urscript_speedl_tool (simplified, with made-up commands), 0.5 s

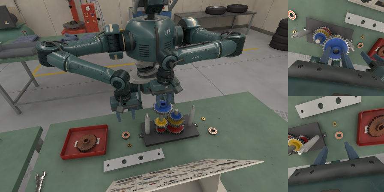R -100 505 475, 0 100 0, -97 0 -22, 55. L 70 439 492, -1 100 0, -98 -1 -21, 34. Base. Camera 1443, -2 62 78, 100 3 0

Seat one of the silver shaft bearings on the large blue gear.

right: speedl(in_tool([-0.002, 0.024, 0.154, 0.00, 0.00, 0.00]), a=5)
right: rq_move(129)
left: speedl(in_tool([-0.002, 0.004, 0.020, 0.00, 0.00, 0.00]), a=5)
left: rq_move(252)
set_base([0.000, 0.000, 0.000])
